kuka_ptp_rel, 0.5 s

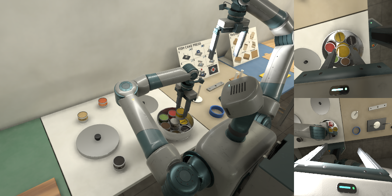R joints 163 45 -108 101 147 -115 81, 337 -278 474, 0 0 -100, -34 -94 0, 128. L joints 100 -5 -81 102 102 -96 9, 419 -156 119, 0 1 -100, -99 15 0, 56. Torso joints 605. Camera -117 567 882, 60 -51 -61, -62 -78 5

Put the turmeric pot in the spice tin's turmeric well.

R: PTP_REL {A1 0.00, A2 -0.11, A3 0.01, A4 -0.08, A5 0.03, A6 -0.01, A7 0.01}
L: PTP_REL {A1 -3.43, A2 -3.42, A3 -3.93, A4 -3.68, A5 -3.92, A6 2.88, A7 -5.00}
L: GRIP(45.9)
